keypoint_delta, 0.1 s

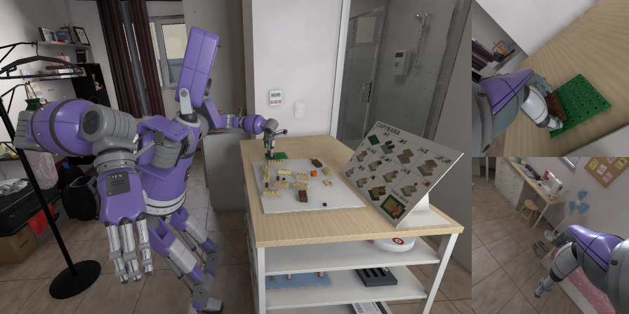R -183 288 319, 0 100 0, 38 -1 -93, 96, tips 15 -12 123, 21 106 124, 4 106 125, -13 107 122. L 184 527 1336, 0 100 0, 2 0 -100, 57, tips 15 -5 125, 24 -78 125, 6 -78 125, -10 -43 56. Base. Camera 553, -2 38 93, 100 6 0

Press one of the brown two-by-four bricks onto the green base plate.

R500500500t500500500 L500500500500500504500500495t500501500i500499500m500499500r500500500 B500500500
